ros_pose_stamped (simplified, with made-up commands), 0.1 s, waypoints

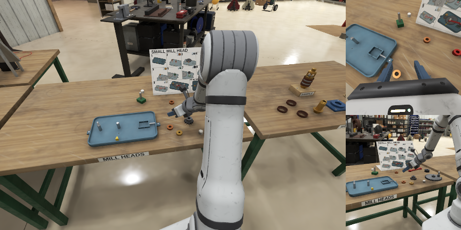R 637 -120 103, 67 28 -69, 38 -92 0, 58. Base. Head -20 42. Camera 3 121 679, 70 -26 -66, -34 -94 0
pose: {position: {x: 0.6365, y: -0.1204, z: 0.1034}, orientation: {x: -0.902, y: -0.179, z: -0.386, w: 0.076}}
gripper: {position: 0.0584}
base: {forward: 0.0000, left: 0.0000, turn_left: 0.000}
head: {pan: -0.352, tilt: 0.725}

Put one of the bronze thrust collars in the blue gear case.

pose: {position: {x: 0.6065, y: -0.1128, z: 0.0741}, orientation: {x: -0.867, y: -0.222, z: -0.433, w: 0.109}}
